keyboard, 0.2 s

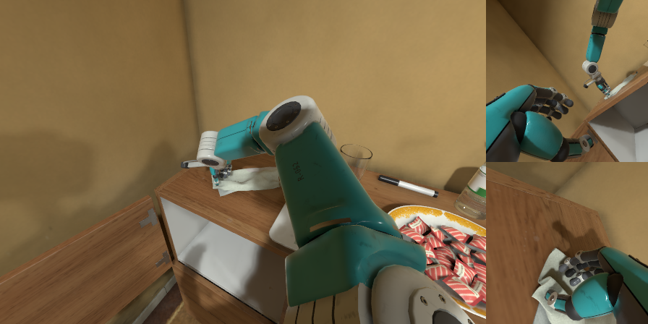R -68 358 459, 0 100 0, 5 0 100, 23, tips 10 17 82, 14 48 83, 2 51 83, -8 46 81, -18 48 72. L -200 318 36, 34 56 76, -3 81 -59, 34, tips 10 -9 82, 14 -53 83, 2 -53 83, -8 -54 80, -18 -55 72. Head -60 33. Camera 1178, 0 55 84, 100 0 0

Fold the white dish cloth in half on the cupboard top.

R> f5 z3 thumb 0 -7 0 index 0 3 0 middle 0 -2 0 ring 0 3 0 little 0 3 0
